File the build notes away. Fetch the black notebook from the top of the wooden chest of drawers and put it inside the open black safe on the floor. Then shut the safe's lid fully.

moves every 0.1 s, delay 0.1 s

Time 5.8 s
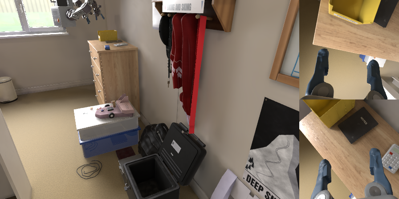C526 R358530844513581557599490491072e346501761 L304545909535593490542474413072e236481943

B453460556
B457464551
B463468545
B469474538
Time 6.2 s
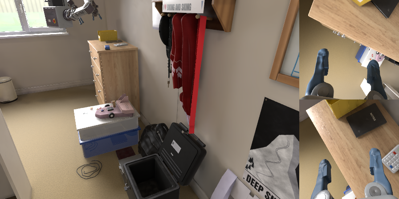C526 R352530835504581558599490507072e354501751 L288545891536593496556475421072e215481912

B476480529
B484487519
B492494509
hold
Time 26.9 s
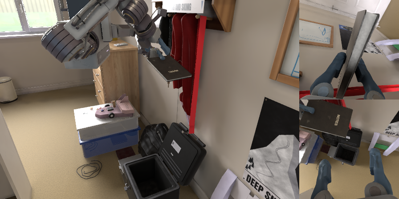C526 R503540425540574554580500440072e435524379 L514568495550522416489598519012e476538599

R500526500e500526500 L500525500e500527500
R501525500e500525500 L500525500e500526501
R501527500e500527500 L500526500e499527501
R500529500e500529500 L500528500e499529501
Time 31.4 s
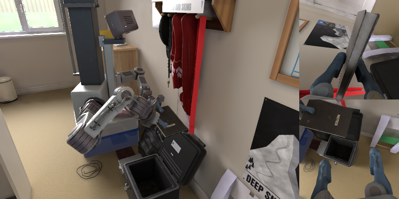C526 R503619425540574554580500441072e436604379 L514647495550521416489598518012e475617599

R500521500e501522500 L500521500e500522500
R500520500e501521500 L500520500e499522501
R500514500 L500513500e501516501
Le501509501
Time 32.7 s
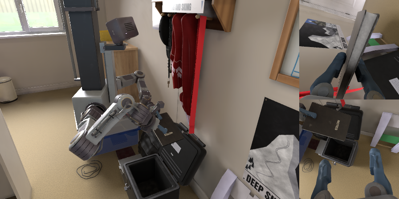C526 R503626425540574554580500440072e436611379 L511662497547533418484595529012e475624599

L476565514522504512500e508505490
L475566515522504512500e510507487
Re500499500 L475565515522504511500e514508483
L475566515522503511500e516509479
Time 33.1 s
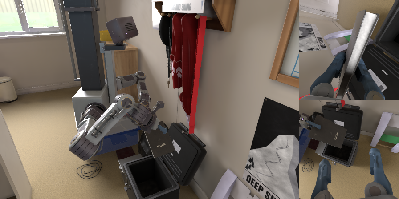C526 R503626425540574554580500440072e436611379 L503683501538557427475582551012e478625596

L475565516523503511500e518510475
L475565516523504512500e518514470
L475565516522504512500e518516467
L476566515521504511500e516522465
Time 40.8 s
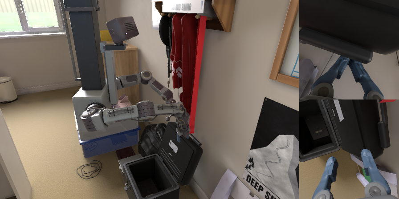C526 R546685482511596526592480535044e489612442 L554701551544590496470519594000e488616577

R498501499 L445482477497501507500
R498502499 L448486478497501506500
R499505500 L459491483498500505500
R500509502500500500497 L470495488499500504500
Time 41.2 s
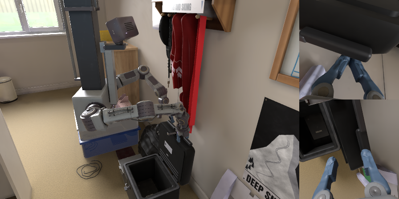C526 R546685482511596526592480535044e489612442 L537695544538592493469520593000e484609583

R501516505 L483498493
R502522507500500500496
R501523507
R501519505
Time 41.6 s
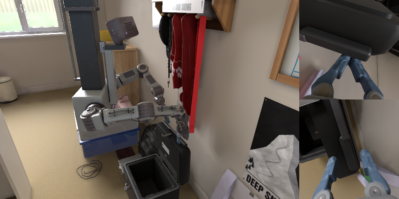C526 R546690483511596526592480535040e490615444 L529693541535593492469520593000e483607584

R500512503
hold
R500504500500500500460
hold
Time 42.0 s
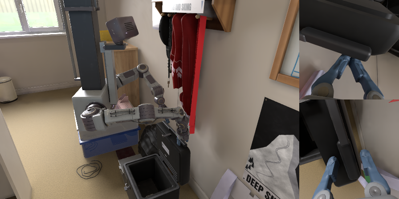C526 R546694484511596526592480535040e490618446 L529693541535593492469520593000e483607584

hold
R500503501
hold
hold
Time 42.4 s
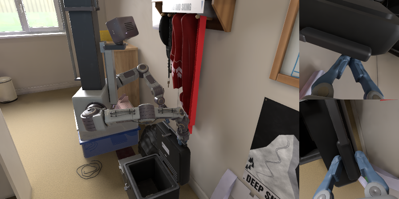C526 R547694484510596526592481535022e490618446 L529693541535593492469520593000e484607584

hold
hold
hold
hold
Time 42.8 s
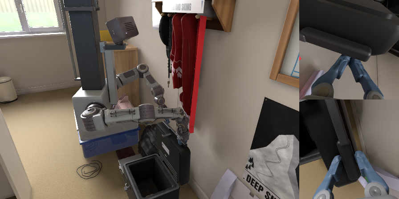C526 R547694484511596526592481535022e490618446 L529693541535593492469520593000e484607584

R496502499501500499500 L498497500
R492502497501500498500 L497493501500500501510
R485501494502500495500 L495486504500501500506
R476501491503500493500 L492481508501501500514
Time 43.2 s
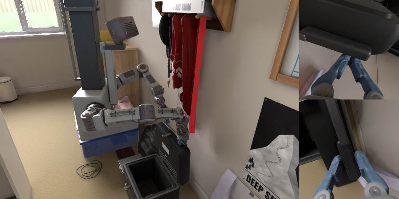C526 R546694484511596526592480534022e490618445 L529692541535593492469520593000e483606584

R466501486505499490500 L487483517503503500500
R456503482506499489500e487495433 L481489526505504501524
R448506478507499486500e481501429 L478496533506506501500
R442510476507499484500e476507431 L476501536507507501527
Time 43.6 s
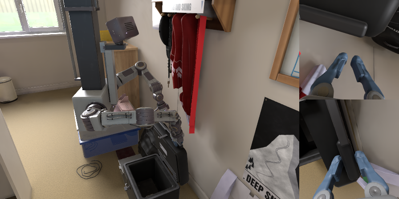C526 R538693481522593530589468534022e488614428 L526687545535594493471517594012e479603588

R439515475507499483500e472514435 L476503538508507500500e477503528
R439519475508499483500 L476504538508507500522
R440523476508499483500 L477504538508507500500
R442527478508499483500 L478504537508507500511
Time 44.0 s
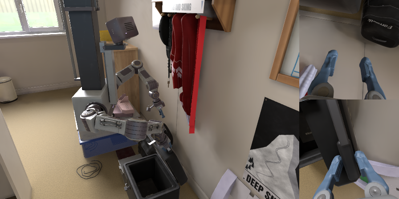C526 R520696473538584537580449532022e479617407 L519688557534594498478510597047e472603597

R444531480508499483500 L481504532507506500500
R447534481508500483500 L484503528506505500505
R449538482508501482500 L488502522505504501500
R452541482508501482500 L492501518
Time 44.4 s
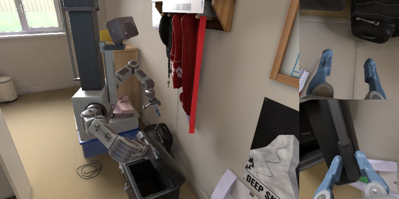C526 R502705466553572545568432528022e465630391 L512689567534594502485503599060e465605604

R454544483507501482500 L496500513
R457547484507501481500
R461549486507501481500
R464551487507500481500e471563526
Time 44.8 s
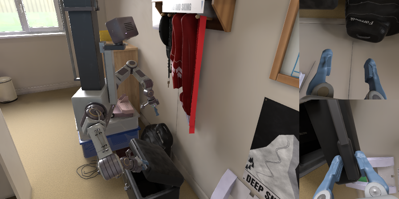C526 R486719459566556550553418522022e454649389 L510689571534594504488500599060e462606607

R468552490507500481500e459563530
R471553491507500481500e447561535
R476550494506500483500e442555540
R481546496505500485500e439549549
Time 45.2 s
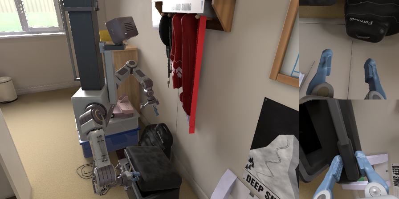C526 R475736455576536554533407515022e443669399 L510689571534594504487500599060e462605607

R487537498504500488500e444541555
R490529499503500492500e452531557
R496521503501500494500e463523557
R496520502500500496500e471517555
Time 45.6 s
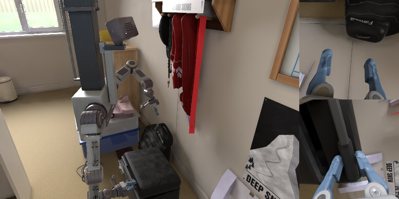C526 R471749453580520556518402509021e425684415 L510689571534594504487500599060e462605606

R494523500500501497500e481511547
R493525500501501496500
R494521500503502496500
R495514501503502496524
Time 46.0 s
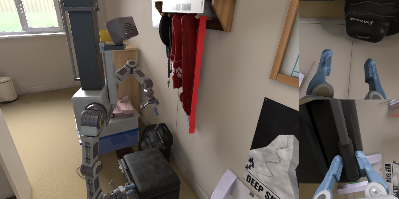C526 R469756452580516557513401510022e418688431 L510689571534594504487500599060e462605606

R496508501503502497500
R497504502
hold
hold
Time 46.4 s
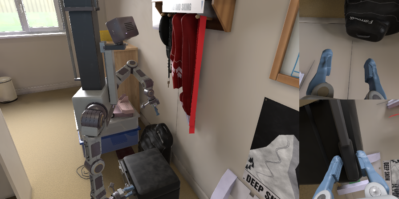C526 R467759452582511556509401507029e420689435 L510689571534594504487500599060e462605606

L501500500
hold
hold
hold
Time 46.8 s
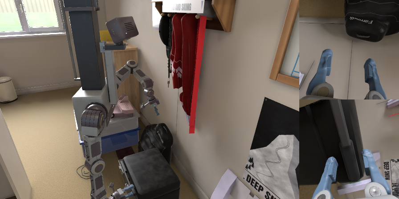C526 R468759452582511556509401507046e421689436 L510689571534594504487500599060e462606607

hold
R494498495500500500503
R487494490500500500510
R476485483
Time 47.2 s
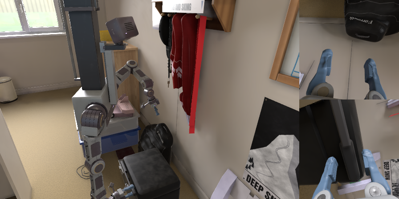C526 R467759452582511556509401507046e421689435 L510689572534594504487500599060e462606607

R468474477500500500513
R468461477
R471453480500500499506e470475440
R478455486502501499500e481472438
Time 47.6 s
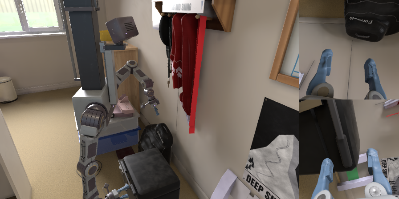C526 R459753446582513556510401508063e411687428 L510689572534594504487500599060e462606607

R482464490e489474447
R488478494e494482468
Re497491485
R498495500
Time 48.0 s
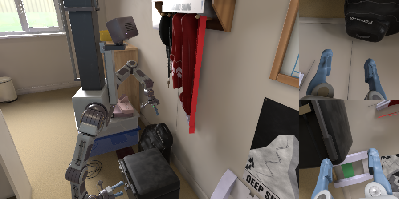C526 R453742442582512556509401507066e406679411 L510689571534594504487500599060e462606607

hold
hold
hold
hold
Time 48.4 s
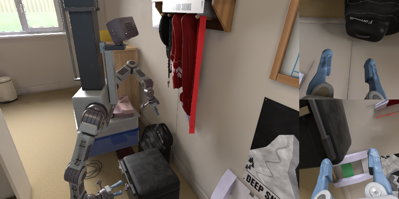C526 R453741442582511556509401506066e406678410 L510689572534594504487500599060e462606607

hold
hold
hold
hold
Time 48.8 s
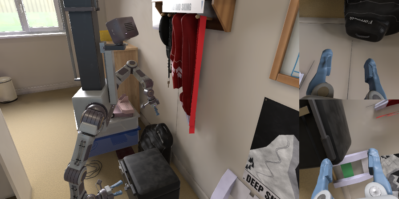C526 R453741442582511556509401506066e406678410 L510689572534594504487500599060e462606607

hold
hold
hold
hold
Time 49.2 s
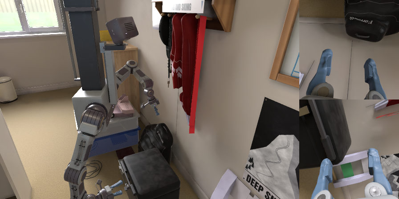C526 R453741442582511556509401506066e406678410 L510689572534594504487500599060e462606607

done
